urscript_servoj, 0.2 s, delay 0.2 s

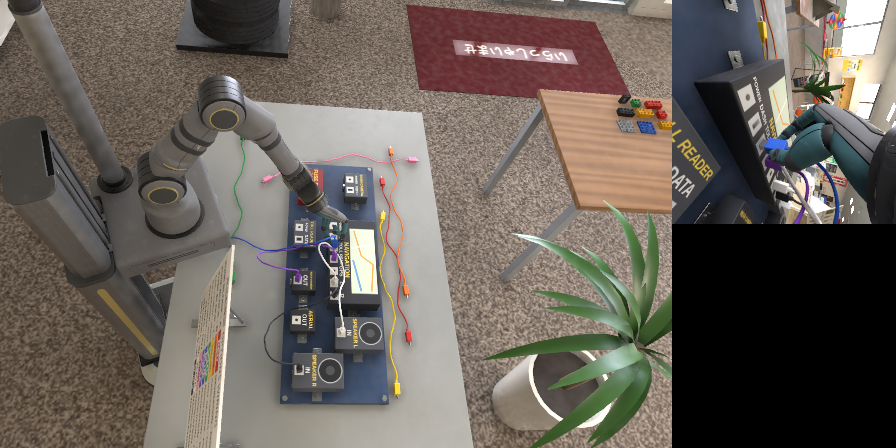R joints 9 30 -2 125 71 -38 -82, 438 -196 89, -21 -58 -79, 93 -35 2, 5, tips 12 27 104, 13 51 105, 6 38 53. Torso joints 580. Base. Camera 89 -705 1184, 29 44 -85, 91 -40 11
servoj([0.1574, 0.5199, -0.0305, 2.1900, 1.2344, -0.6662, -1.4230])
rq_move(241)
set_thumb([0.012, 0.027, 0.104])
set_index([0.013, 0.051, 0.105])
set_middle([0.006, 0.038, 0.053])
set_torso([0.580])
set_base([0.000, 0.000, 0.0000])

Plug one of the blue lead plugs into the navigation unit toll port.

servoj([0.1603, 0.5697, -0.0303, 2.1934, 1.1745, -0.6793, -1.3473])
rq_move(255)
set_thumb([0.016, 0.058, 0.088])
set_index([0.019, 0.020, 0.088])
set_base([0.000, 0.000, 0.0001])
